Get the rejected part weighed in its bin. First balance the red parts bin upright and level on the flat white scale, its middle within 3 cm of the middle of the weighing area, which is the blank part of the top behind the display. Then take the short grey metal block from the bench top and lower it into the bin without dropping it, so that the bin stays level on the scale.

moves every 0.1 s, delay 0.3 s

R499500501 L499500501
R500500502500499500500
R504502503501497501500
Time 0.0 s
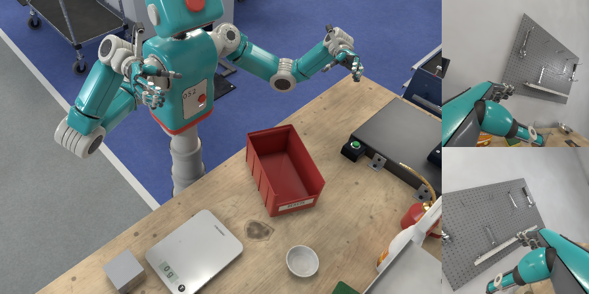C549 R475603374595507469471478407063t510492581i514569582m503570583r492570580l481569568e420647385 L568635425437511423430535562063t510508581i514431582m503430583r492430580l481431568e547679478

R511506505504492502500
R518511509507487503500e504502498
R525516514510482503500e504502498
R530521519513476504500e504504498
R532525525518472504500e508505497
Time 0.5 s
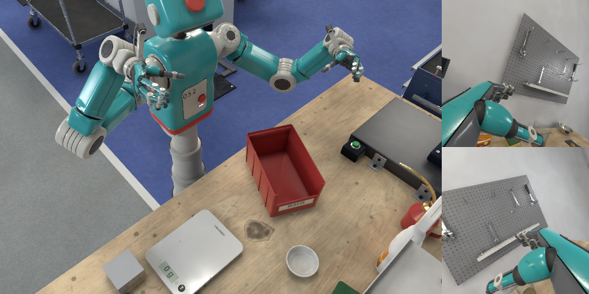C549 R477604375596509474477480405063t510492581i514569582m503570583r492570580l481569568e421647385 L568635425437511423430535562063t510508581i514431582m503430583r492430580l481431568e547679478

R532527532524468504500e510507496
R530527539530466503500e510509496
R526525544537464503500e509509495
R519520546544464503500e511509497
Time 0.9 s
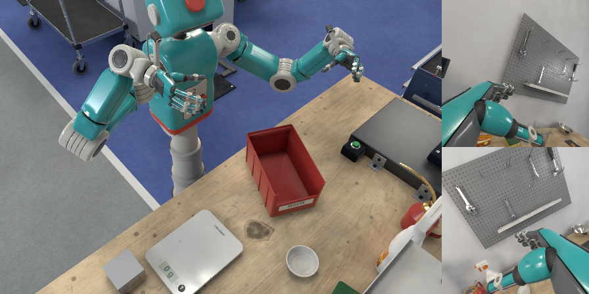C549 R490613383598516509509499400063t510492581i514569582m503570583r492570580l481569568e423648384 L568635425437511423430535562063t510508581i514431582m503430583r492430580l481431568e547679478

R513512546550465503500e512513496
R509504541557468505500e513514496
R507497532563471507500e513515497
R507491519568475510500e511515498
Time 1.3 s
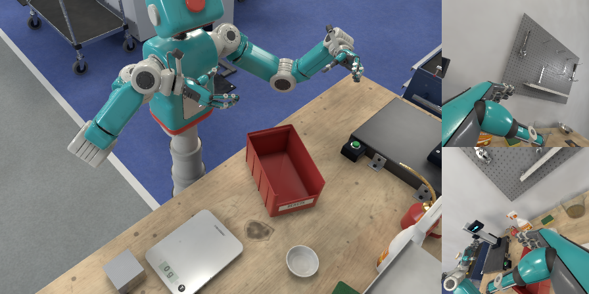C549 R501623401579500561554547430063t510492581i514570582m503570583r492570580l481569568e427652382 L568635425437511423430535562063t510508581i514431582m503430583r492430580l481431568e547679478

R509490505571480514500e511516499
R515494491573485518500e513517500
R521502481573488523500e513517501
R527515474572491527500e512517502
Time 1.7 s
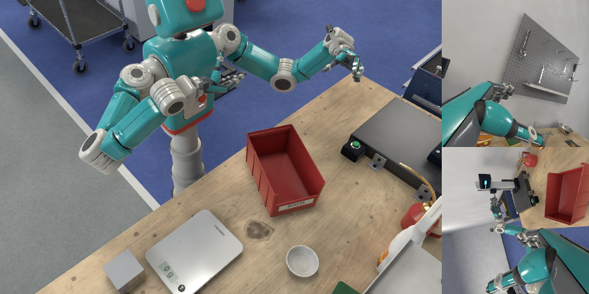C549 R504621415553444563561577518063t510492581i514570582m503570583r492570580l481569568e431657381 L568635425437511423430535562063t510508581i514431582m503430583r492430580l481431568e547679478

R531530472570494531500e512518503
R532544475566496535500
R529556482561497537500
R523564491556497538500e507514504
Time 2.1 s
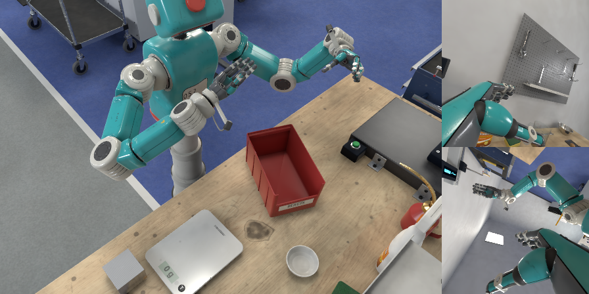C549 R514622406569428498532528591063t510492581i514570582m503570583r492570580l481569568e436664382 L568635425437511423430535562063t510508581i514431582m503430583r492430580l481431568e546679478

R516568501551497538500e507515505 L498499501
R509567511545497537500e506513505
R503561518539496535500e506510504
R497553521533496532500e505508503
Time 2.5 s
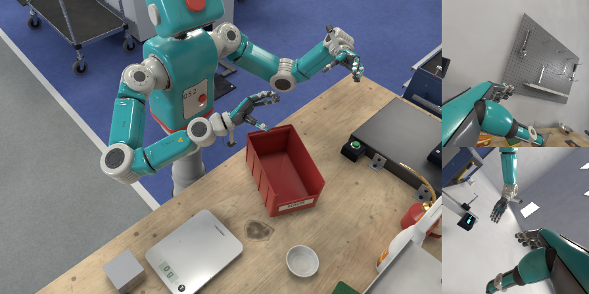C549 R527646396593496462532458585063t510492581i514570582m503570583r492570580l481569568e439671383 L568635425437511423430535562063t510508581i514431582m503430583r492430580l481431568e546679478

R493545522528496528500e504507503
R491535522523496523500e502505502
R491526519517496518500e503504502
R492517514511497513500
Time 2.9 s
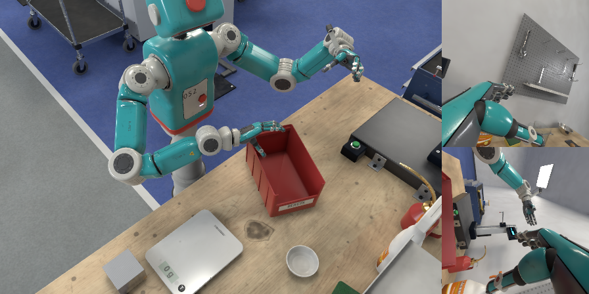C549 R529675403579559484557439555063t510492581i514570582m503570583r492570580l481569568e441676385 L568635425437511423430535562063t510508581i514431582m503430583r492430580l481431568e546679478

R494509508506499508500
hold
hold
R499499501
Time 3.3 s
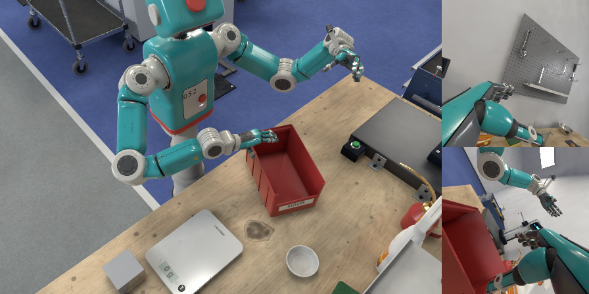C549 R526687411559580506571444542063t510492581i514570582m503570583r492570580l481569568e442678386 L568635425437511423430535562063t510508581i514431582m503430583r492430580l481431568e547679478

hold
R499501501t500505501i500496501m500494500r500494500l500496502
R498512501501499500500t500512501i500488501m500488500r500488500l500491504
R497524501t500513500i500487500m500488500r500488500
R497532501t500511500i500490500m500489500r500489500l500492502
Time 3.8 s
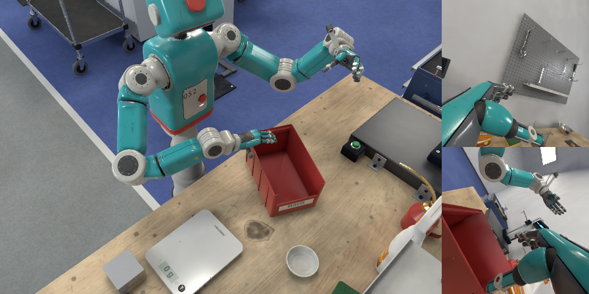C549 R525688412557582508573445541063t510492581i514569582m503570583r492570580l481569568e442678387 L568635425437511423430535562063t510508581i514431582m503430583r492430580l481431568e547679478

R497534501t500503500i500497500m500495500r500495500l500493501
R498531501t500506500i500497500m500499500r500497500
R498526501t501522495i500488498m500495499
R499519501t500510499i500496500m500496500r500499500
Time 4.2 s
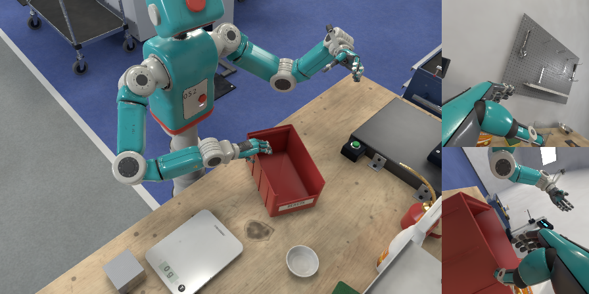C549 R525697412557582509573445541040t510506582i514556583m503557583r492557580l481559572e441681388 L568635425437511423430535562063t510508581i514431582m503430583r492430580l481431568e547679478

R499512501t500495500i500502500m500499500
hold
hold
R498499501
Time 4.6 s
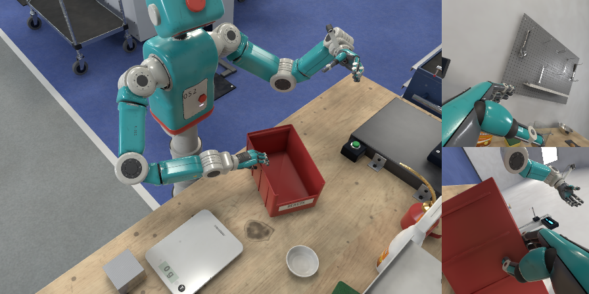C549 R525709412557582509573445541020t510520581i514548583m503551582r492554580l481554572e440684390 L568635425437511423430535562063t510508581i514431582m503430583r492430580l481431568e547679478

hold
hold
R499499502
hold
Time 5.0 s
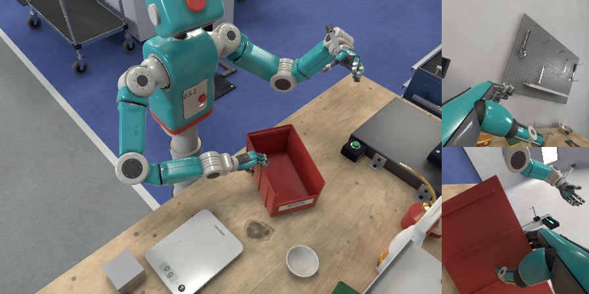C549 R524710412557582509573445541034t510509582i514553583m503553583r492554580l481554572e441684390 L568635425437511423430535562063t510508581i514431582m503430583r492430580l481431568e547679478

Rt500505500i500495500m500495500r500495500l500495500
hold
Rt500505500i500495500m500495500r500495500l501495500
Rt500504500i500501500m500495500r500495500l501495500
Rt500504500m500495500r500495500l500495500
Rt500504500i500501500m500495500r500495500l500495500
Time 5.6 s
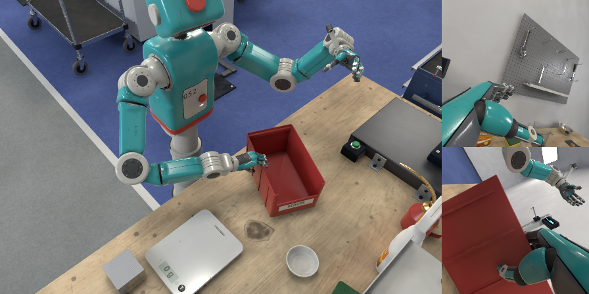C549 R525710412557582509573445541026t510513582i514549583m503549583r492549580l481550572e441684390 L568635425437511423430535562063t510508581i514431582m503430583r492430580l481431568e547679478

Rt500504500m500495500r500495500l500495500
Rt500504500m500495500r500495500l500495500
Rt500504500m500495500r500494500l500495500
Rt500504500m500495500r500494500l500501500
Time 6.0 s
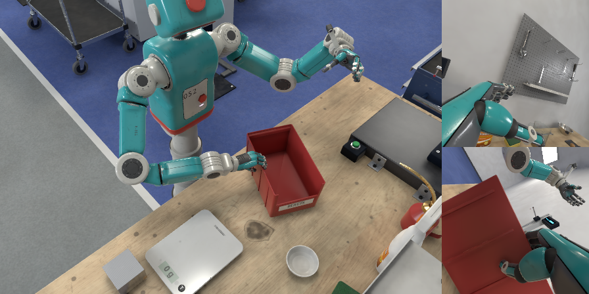C549 R525710412557582509573445541019t510517582i514550583m503543583r492543580l482544572e441684390 L568635425437511423430535562063t510508581i514431582m503430583r492430580l481431568e547679478

Rt500504500m500495500r500494500l500501500
Rt500504500m500495500r500495500
Rt500504498i500497499m500499499r500502500l500499500
Rt501512495i500493499m500498498
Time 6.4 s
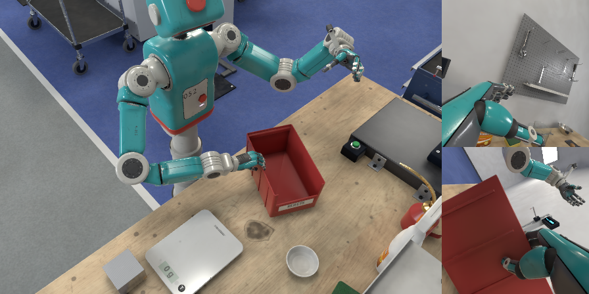C549 R525710412557582509573445541012t510521582i514550583m503537583r492537581l482541572e441684390 L568635425437511423430535562063t510508581i514431582m503430583r492430580l481431568e547679478

Rt502519491i500489498m500497497l500498500
Rm500496497
Rt502518492m501494497r500497499l501497499
R499499502500500499500i500495499
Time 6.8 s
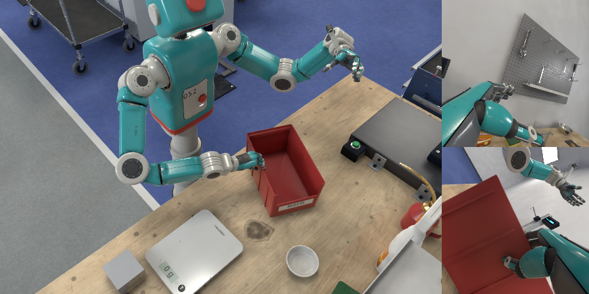C549 R525710412557582509573445541007t510524581i514547582m503535582r492536581l481541572e441684390 L568635425437511423430535562063t510508581i514431582m503430583r492430580l481431568e547679478

R499495502
R498487502t501518491i500496499l500499500
R498479502
R498474502
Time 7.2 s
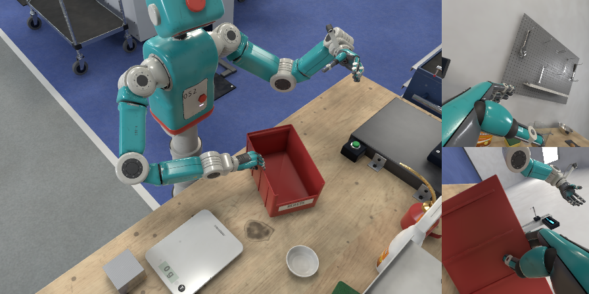C549 R525710412557582509573445541003t511525581i514543581m504534582r492535580l482540572e441684390 L568635425437511423430535562063t510508581i514431582m503430583r492430580l481431568e547679478

R498476502
R498482501
R499489501
Ri500498500
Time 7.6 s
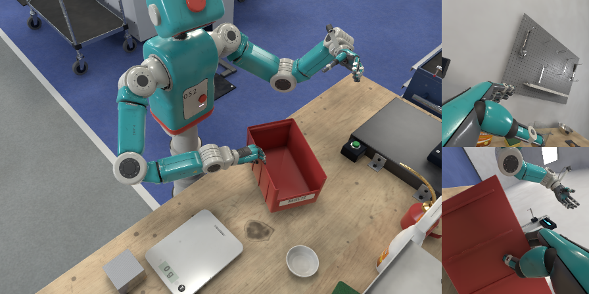C549 R524702412557582509573445541003t511525581i514542581m504534582r492535580l482540572e440683389 L568635425437511423430535562063t510508581i514431582m503430583r492430580l481431568e547679478

hold
L498499501
hold
hold
R498498502
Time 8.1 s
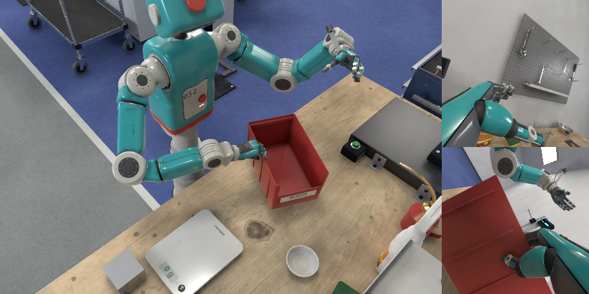C549 R525699412557582509573445541003t511525581i514543581m504534582r492535580l482540572e440682388 L568635425437511423430535562063t510508581i514431582m503430583r492430580l481431568e547679478

R497498502500500498500
R497498502
hold
R498498502
hold
R498498501
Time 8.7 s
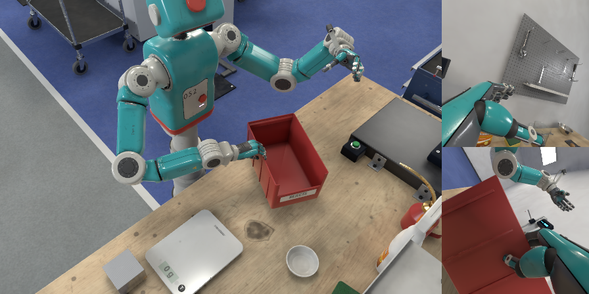C549 R524699412557581509572445541003t511525581i514543581m504534582r492535580l482540572e440682389 L568635425437511423430535562063t510508581i514431582m503430583r492430580l481431568e547679478

R496498498500504499500
R493498496500509499500t500517492
R490499494501514499500
R489499492501517499500
R489498491500518499500
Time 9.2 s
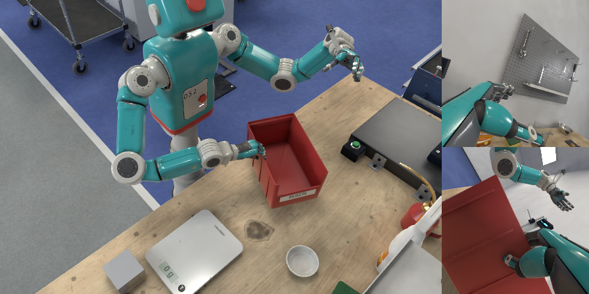C549 R524698412557581508573445541003t511525581i514543581m504534582r492535580l482540572e439682389 L568635425437511423430535562063t510508581i514431582m503430583r492430580l481431568e547679478

R489498490500518500500
R490499490500518499500
R490499491500518499500
R490498492500518499500
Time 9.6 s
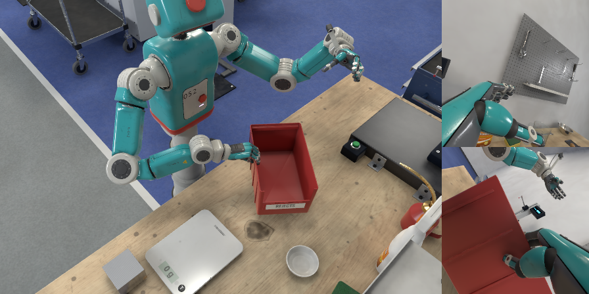C549 R520698408558581495580445522003t511525581i514543581m504534582r492535580l482540572e434689395 L568635425437511423430535562063t510508581i514431582m503430583r492430580l481431568e547679478

R491498492500518499500
R491498492499518499500
R491499492499519500500
R491499492500519499500
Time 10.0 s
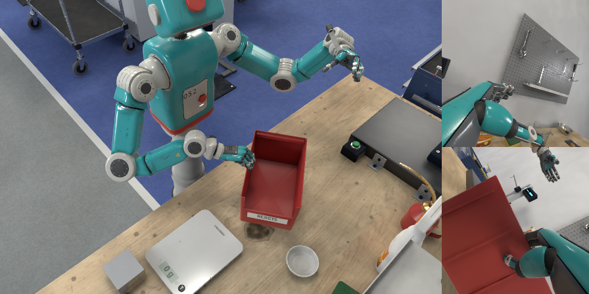C549 R516698403554582480583445500003t511525581i514543581m504534582r492535580l482540572e432696403 L568635425437511423430535562063t510508581i514431582m503430583r492430580l481431568e547679478

R491498493500518499500
R491498492500518499500
R492498492500518499500e510507512
R492499492499518500500e511506511
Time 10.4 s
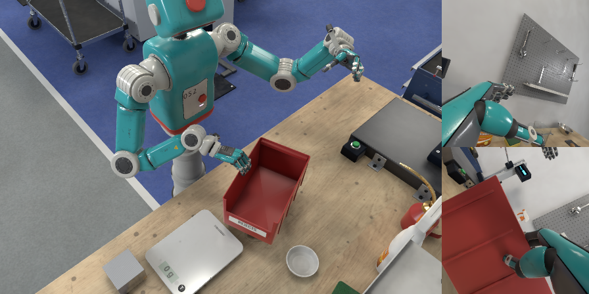C549 R513698399547582466580445477004t511525581i514543581m504534582r492535580l482540572e433701411 L568635425437511423430535562063t510508581i514431582m503430583r492430580l481431568e547679478

R492499492499518500500
R492498492499518500500
R492498493499518499500
R491498493499518499500
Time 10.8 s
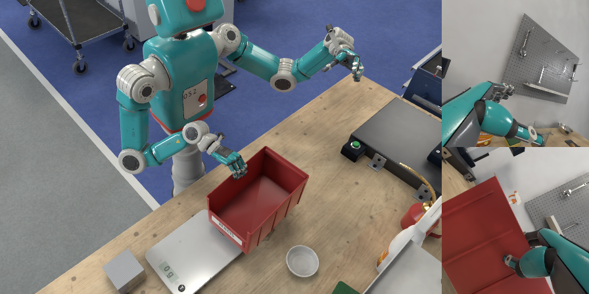C549 R510698395536582455571445456004t511525581i514543581m504534582r492535580l482540572e436704417 L568635425437511423430535562063t510508581i514431582m503430583r492430580l481431568e547679478

R491499492500518500500e512500503
R492499491500518500500e512498495
R492498491499518499500e513498492
R491498491499518499500e513498492
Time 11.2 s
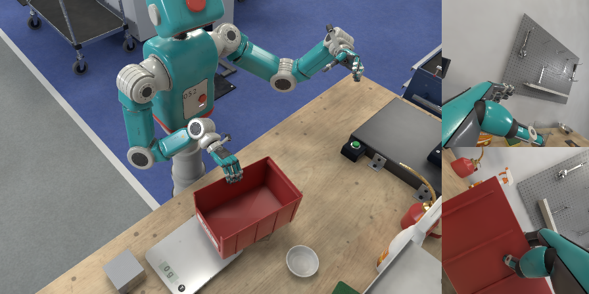C549 R506698391523582447557445439004t511525581i514543581m504534582r492535580l482540572e441706423 L568635425437511423430535562063t510508581i514431582m503430583r492430580l481431568e547679478

R491498491499518500500e514498496
R491498490499518500500m499495498r500501500l501498500
R491498490499518500500
R491498490500518500500
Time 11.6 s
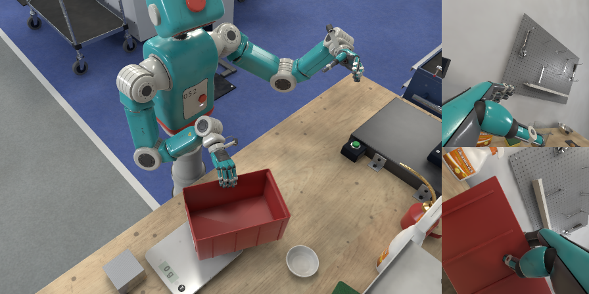C549 R503698387508582444539445426004t511525581i514543581m504534582r492535580l482540572e446706421 L568635425437511423430535562063t510508581i514431582m503430583r492430580l481431568e547679478

R490498489500518500500t500519492i500496500r500498499
R490498489499518500500
R490499489499517500500
R491504491499514500500
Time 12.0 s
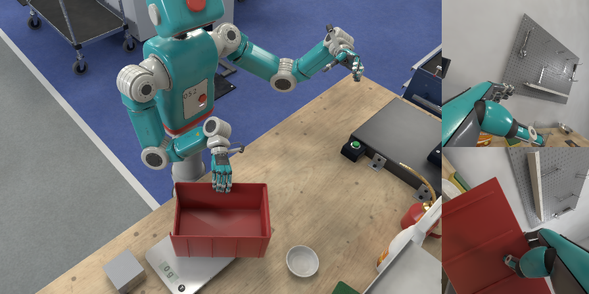C549 R499698383493582444518446418003t511525581i514543581m502533583r492535580l482539572e452705422 L568635425437511423430535562063t510508581i514431582m503430583r492430580l481431568e547679478

R493511493499511500500
R495515496499506500500
R497515499
R498512501t500519490m501495497l499499499
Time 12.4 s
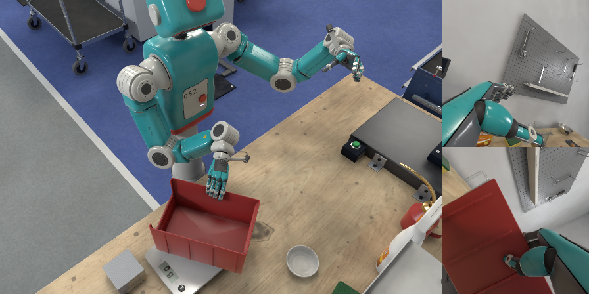C549 R495699378479582447498446416003t510525582i514543582m502533583r491534579l482539572e456704422 L568635425437511423430535562063t510508581i514431582m503430583r492430580l481431568e547679478

R499509501499500501500t500515493m501496498l499499500
R499504500t500505498i500499499m500499499r500499500l500499500
R499503499500500501500t500498500i500501500m500501500r500501500l501501500
Rt500496500i500502500m500503499r500503500l500503500
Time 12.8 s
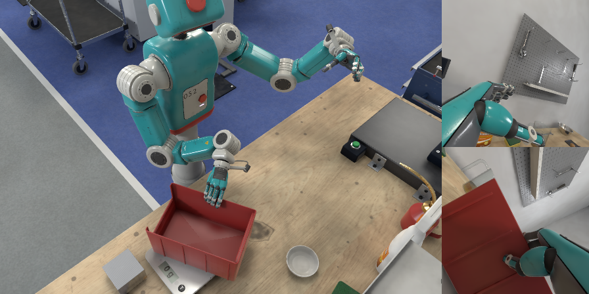C549 R495705377477582448494445416003t510525582i514543582m502533583r491534579l482539572e455705423 L568635425437511423430535562063t510508581i514431582m503430583r492430580l481431568e547679478

Rt500495501i500504501m500505500r500506500l501504500
Rt500489500i500508500m500513499r500509500l500509500
R498501501t500489500i500509500m500512500r500510501l500508500
R498500501t500494500i500508500m501508500
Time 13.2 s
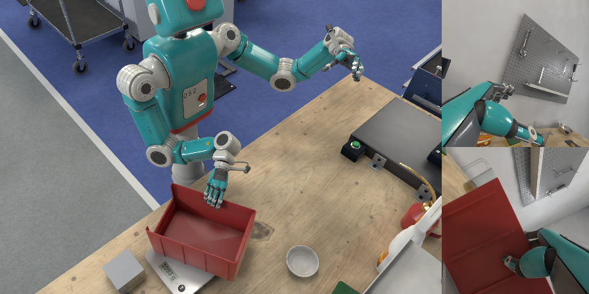C549 R495706377476582448493445417008t510524582i514547582m502535583r491535579l482540572e455705423 L568635425437511423430535562063t510508581i514431582m503430583r492430580l481431568e547679478

Rt500499500r500504500
Ri500501500
Ri500497500
Ri500493500
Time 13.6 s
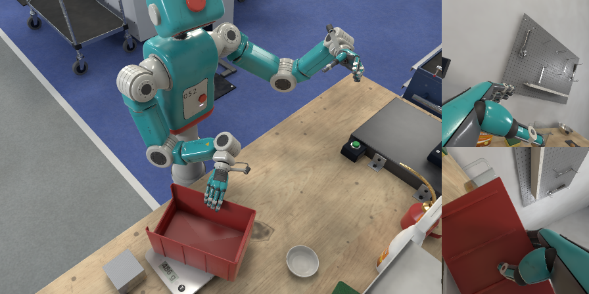C549 R495706377476582448494445417030t510513582i514557582m502548582r491546580l482549572e455705423 L568635425437511423430535562063t510508581i514431582m503430583r492430580l481431568e547679478

Ri500492500
Ri500493500
Ri500495500
Ri500496500
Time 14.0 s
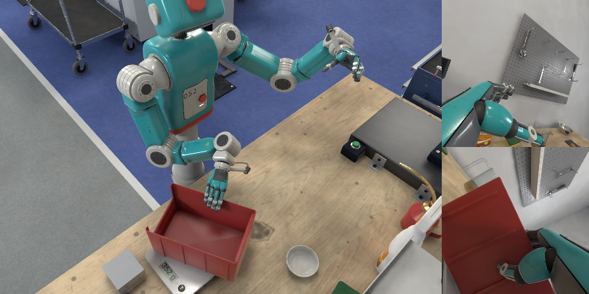C549 R495706377476582448494445417029t510514582i514557583m503548582r491548580l482550572e454705423 L568635425437511423430535562063t510508581i514431582m503430583r492430580l481431568e547679478

R498500500
hold
hold
R499488499503500500500t500493500i500506500m500507500r500508500l500507500
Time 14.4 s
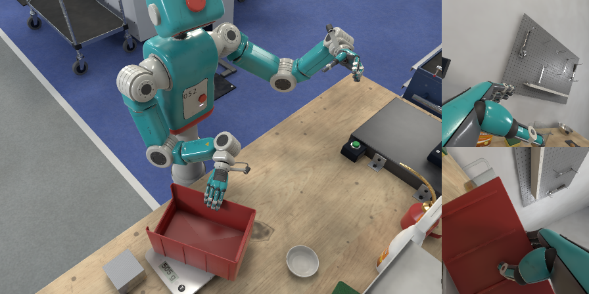C549 R495706377476582448494445417025t510514582i514550583m503548582r491548580l482550572e455705423 L568635425437511423430535562063t510508581i514431582m503430583r492430580l481431568e547679478

R498474498506500500500t500492500i500508500l501506500e513494489
R498463498508500499500i500506500m500506500e519490486
R498460498509500499500l500503500e524487486
R498469499508500499500e521488489
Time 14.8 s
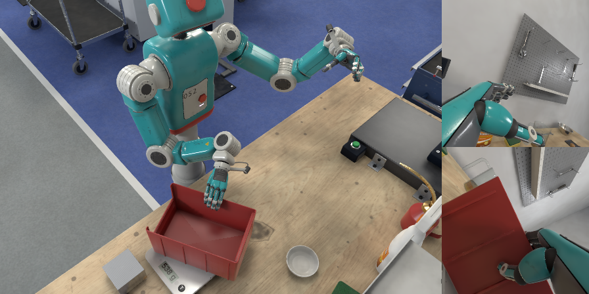C549 R495705377476583449494446416027t510513582i514550583m503550582r491549580l482551572e455704423 L568635425437511423430535562063t510508581i514431582m503430583r492430580l481431568e547679478

R498480499505500500500
R498490500
hold
hold
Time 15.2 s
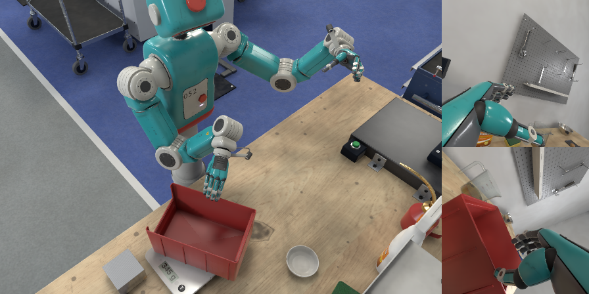C549 R495690376477588460493457410040t510506582i514556583m503556582r491555580l482558572e463700417 L568635425437511423430535562063t510508581i514431582m503430583r492430580l481431568e547679478

hold
R498497500 L498497500
R498491500e501490499 L498490500e501489502
R499482500e501481500 L498482501e501480505
R498476500e501476500 L497476501e501475505
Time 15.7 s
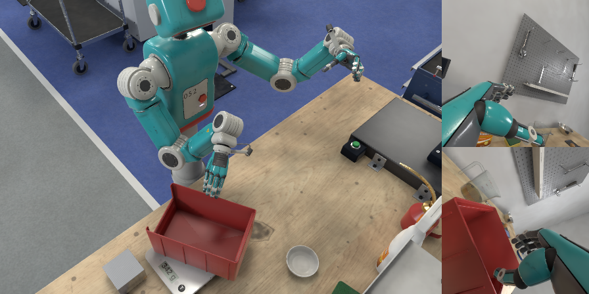C549 R494688376476589461493459409040t510506582i514556583m503556582r491556580l482558572e465699416 L568635425437511423430535562063t510508581i514431582m503430583r492430580l481431568e547679478

R498475501e502476499 L497474501e502474503
R498477500e502477499 L498476500e501475502
R499482500e500479501 L498482499e499479502
R498490500e498485502 L498490500e498487502
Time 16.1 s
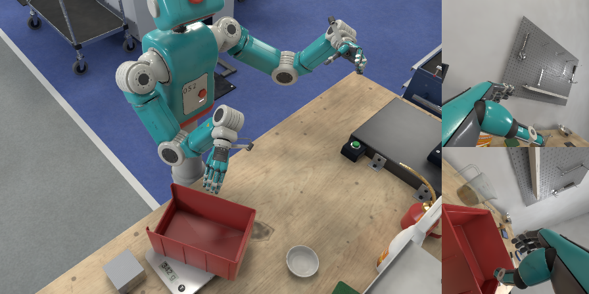C549 R495681376476589461493458409040t510506582i514556583m503556582r491556580l482558572e465693416 L568628426437511423430535562063t510508581i514431582m503430583r492430580l481431568e547672480

Le499494501
hold
R499499500
L498499500
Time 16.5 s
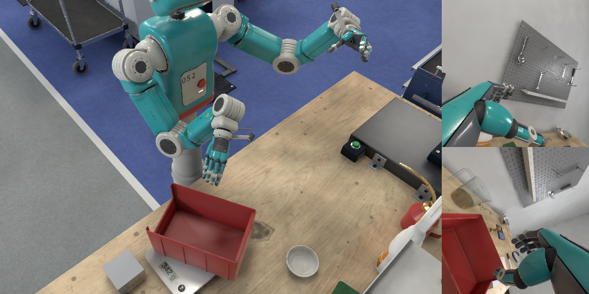C549 R495674376476589461494459409040t510506582i514556583m503556582r491556580l482558572e465684417 L568621425437511423430535562063t510508581i514431582m503430583r492430580l481431568e547664482

R498499500t500498500i500502500m500502500r500503500l500501500
R490503496502497500500t500486499i500513500m500514500r500514500l500511496
R481508490504493500500i500512500l500510496
R470514483506489500500i500509499
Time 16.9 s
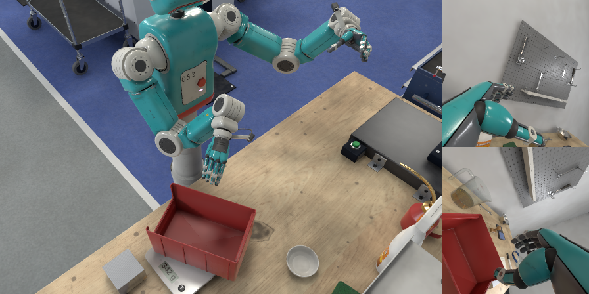C549 R495674376476589461493459409040t510506582i514556583m503556582r491556580l482558572e465684417 L568621425437511423430535562063t510508581i514431582m503430583r492430580l481431568e547664482

R463518478507486500500i500503499r501503500l500503498
R459519476508484500500
R459519476508484500500r500501500
R460519476508484500500
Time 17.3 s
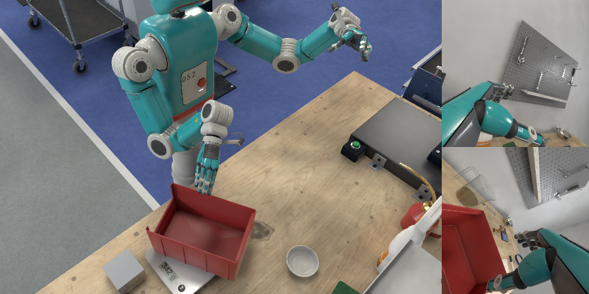C549 R488677372480591464502464407063t510493581i514568583m503569583r491569580l482567568e457687416 L568621425437511423430535562063t510508581i514431582m503430583r492430580l481431568e547664482

R460519476509484500500
R460519476509484501500
R460519476509484500500
R460520476509484500500
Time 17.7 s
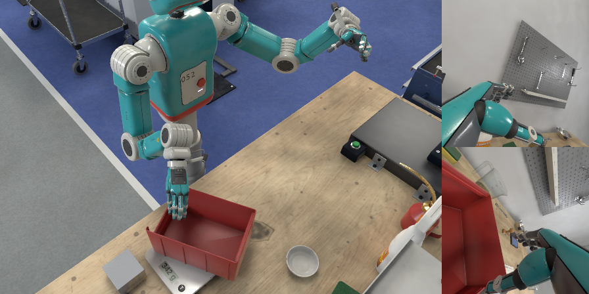C549 R472686362487595471524475406063t510492581i514568582m503570582r492570580l482566569e439689416 L568621425437511423430535562063t510508581i514431582m503430583r492430580l481431568e547664482

R460520476508484500500
R461521477508484500500
R461522477508484500500
R468528481507487500500
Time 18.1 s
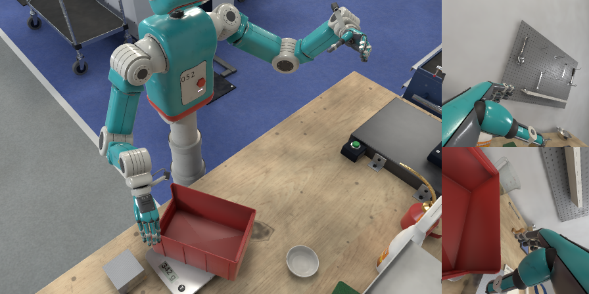C549 R457693353491598480543486411063t510492581i514568582m503570582r491570580l482567569e424685414 L568621425437511423430535562063t510508581i514431582m503430583r492430580l481431568e547664482

R477535487505491500500
R487532494
R495522500
R499511502
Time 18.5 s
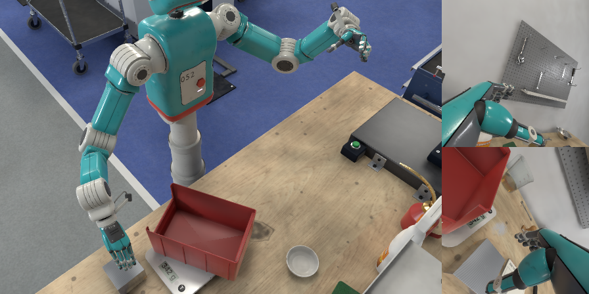C549 R439705342495599491564497424063t510492581i514569582m503570582r491570580l482567568e416678408 L568621425437511423430535562063t510508581i514431582m503430583r492430580l481431568e547664482

R500504502
R500500502500499500500
hold
hold
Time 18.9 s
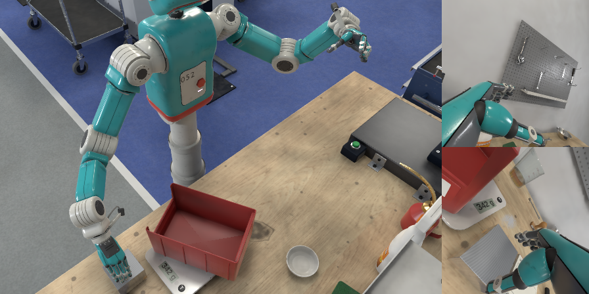C549 R436715340495600493567498426063t510492581i514569582m503570582r491570580l482568568e418678407 L568621425437511423430535562063t510508581i514431582m503430583r492430580l481431568e547664482

hold
hold
hold
R501499502
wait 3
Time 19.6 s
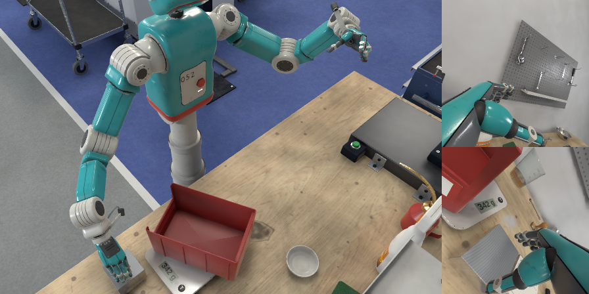C549 R436715340495600493568498427063t510492581i514569582m503570582r491570580l482568568e418678407 L568621425437511423430535562063t510508581i514431582m503430583r492430580l481431568e547664482

hold
Rt500497499i500505498m500502499
Rt500491496i500512494m500508496r500504498l499503498
Rt500486492i500516490m500514492r500510495l499508494
Rt498487491i500515489m500514491r500515490l499510492
Rt500492492i500510491m500511492r500511492l498514487
